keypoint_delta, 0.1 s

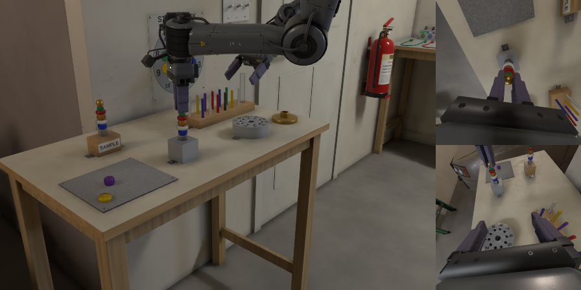R 72 299 1331, -56 57 -60, -73 1 69, 94. L -100 321 1074, 0 100 0, -35 0 94, 19. Base. Camera 469, 0 37 93, 100 1 0

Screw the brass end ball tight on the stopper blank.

R500500500 L500499500499500510501500489
